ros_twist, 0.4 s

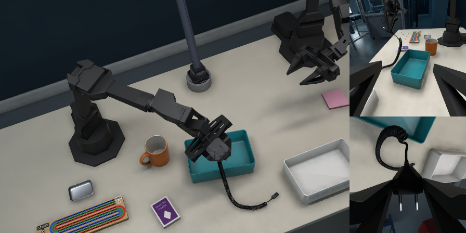R 459 -134 224, 26 41 -88, -18 91 37, 34. L 346 186 260, 10 -97 -24, -99 -7 -14, 60. Camera 979 -402 1214, -58 16 -80, 42 90 -12

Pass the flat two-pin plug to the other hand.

right_twist: {linear: {x: -0.014, y: 0.008, z: 0.068}, angular: {x: -0.03, y: -0.38, z: 0.58}}
right_gripper: {position: 0.024}
left_twist: {linear: {x: 0.042, y: -0.077, z: 0.047}, angular: {x: 0.16, y: -0.61, z: -0.28}}
left_gripper: {position: 0.056}
